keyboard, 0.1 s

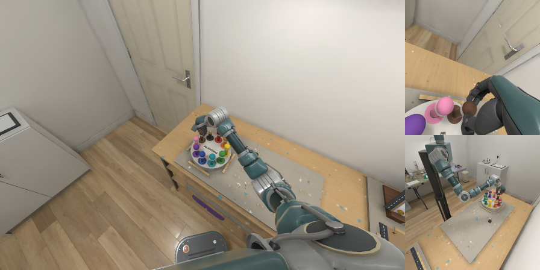R -4 586 493, 0 100 2, -52 -1 85, 23, tips 15 27 124, 23 66 125, 6 65 125, -10 43 56, -22 42 51. Base. Camera 715, 0 78 63, 100 0 0

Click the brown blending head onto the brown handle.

> x15 thumb 0 -1 0 index 1 1 -1
